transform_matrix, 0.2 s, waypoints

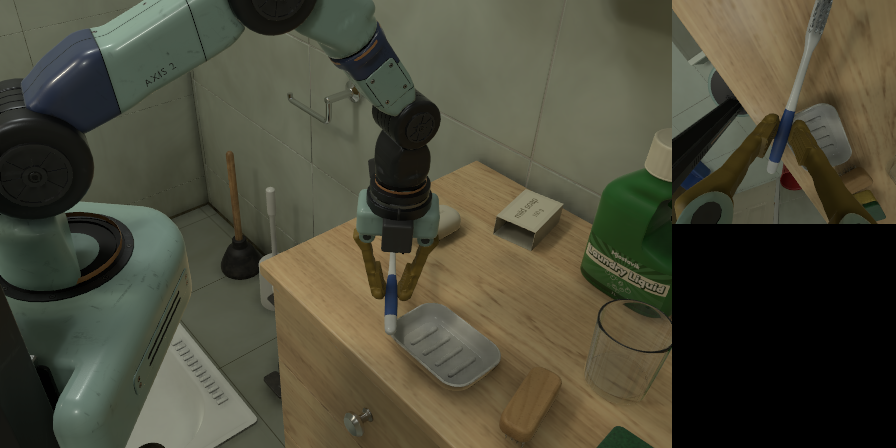R 240 -280 75, 0 1 -100, 4 -100 -1, 13. Camera -341 -285 602, 79 10 -60, 12 -99 0
matrix: 0.999 0.035 0.001 0.240 0.035 -0.999 0.008 -0.280 0.001 -0.008 -1.000 0.075; gripper: 0.013

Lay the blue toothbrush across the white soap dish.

matrix: 0.920 -0.392 0.001 0.213 -0.392 -0.920 0.003 -0.309 -0.001 -0.003 -1.000 0.075; gripper: 0.011
